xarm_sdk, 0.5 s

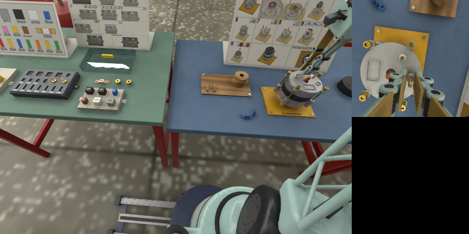R 619 -314 981, 0 0 -100, 100 -2 0, 14. Base. Camera 49 215 1443, 53 3 -85, 7 -100 0
arm.set_servo_cartesian([618.7, -313.6, 981.0, -180.0, 0.2, 89.1])
arm.set_gripper_position(69)
base.move(0.0, 0.0, 0.0)

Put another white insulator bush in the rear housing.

arm.set_servo_cartesian([618.7, -313.5, 971.2, -180.0, 0.3, 89.1])
arm.set_gripper_position(33)
base.move(0.0, -0.1, 0.0)
